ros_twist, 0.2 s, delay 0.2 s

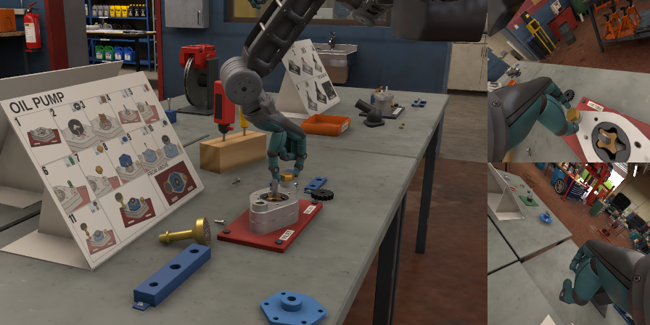R 441 -418 388, 1 -1 -100, 100 2 1, 13, tips 17 27 107, 17 67 108, 6 43 74, -10 41 66. L 370 426 82, 0 0 -100, 78 62 0, 20, tips 15 -22 125, 15 -71 126, 6 -43 72, -10 -40 64. Base. Camera 397 1468 417, 6 -96 -29, -100 -6 1

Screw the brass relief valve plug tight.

right_twist: {linear: {x: 0.000, y: 0.000, z: 0.000}, angular: {x: 0.00, y: 0.00, z: 0.00}}
right_gripper: {position: 0.013}
right_thumb: {thumb_x: 0.000, thumb_y: 0.000, thumb_z: 0.000}
right_index: {index_x: 0.000, index_y: 0.000, index_z: 0.000}
right_middle: {middle_x: 0.000, middle_y: 0.000, middle_z: 0.000}
right_ring: {ring_x: 0.000, ring_y: 0.000, ring_z: 0.000}
left_twist: {linear: {x: -0.005, y: -0.001, z: 0.000}, angular: {x: 0.02, y: 0.00, z: 1.98}}
left_gripper: {position: 0.020}
left_thumb: {thumb_x: 0.000, thumb_y: 0.000, thumb_z: 0.000}
left_index: {index_x: 0.000, index_y: 0.000, index_z: 0.000}
left_middle: {middle_x: 0.000, middle_y: 0.000, middle_z: 0.000}
left_ring: {ring_x: 0.000, ring_y: 0.000, ring_z: 0.000}
cmd_vel: {linear: {x: 0.000, y: 0.000}, angular: {z: 0.00}}
